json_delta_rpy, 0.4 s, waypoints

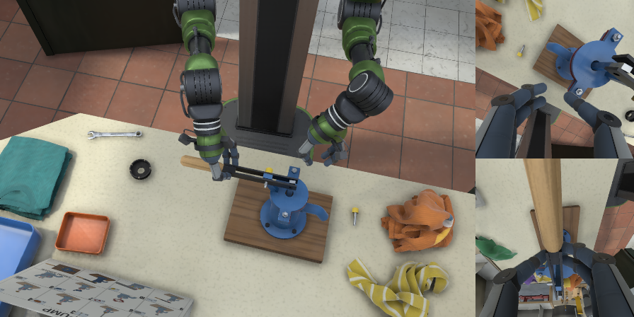R 552 -39 266, 4 33 -94, -100 6 -2, 16, tips 0 -17 146, 12 16 146, -12 16 146. L 481 174 255, 14 -1 -99, 39 -92 7, 26, tips 0 23 145, 12 -20 147, -12 -20 147. Camera 1038 64 1277, -45 -8 -89, -18 98 1

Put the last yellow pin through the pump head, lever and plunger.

{"right": {"position": {"x": 0.2, "y": -0.4, "z": 1.9}, "rotation": {"roll": -0.1, "pitch": 0.3, "yaw": 0.0}, "grip": 0.01, "thumb": {"thumb_x": 0.0, "thumb_y": 25.1, "thumb_z": -11.1}, "index": {"index_x": 0.0, "index_y": -22.7, "index_z": -11.1}, "middle": {"middle_x": 0.0, "middle_y": -22.0, "middle_z": -9.2}}, "left": {"position": {"x": -9.8, "y": 110.6, "z": -20.0}, "rotation": {"roll": 0.4, "pitch": 1.1, "yaw": -0.3}, "thumb": {"thumb_x": 0.0, "thumb_y": -0.3, "thumb_z": -0.1}, "index": {"index_x": 0.0, "index_y": -0.3, "index_z": 0.1}, "middle": {"middle_x": 0.0, "middle_y": 0.0, "middle_z": -0.3}}}
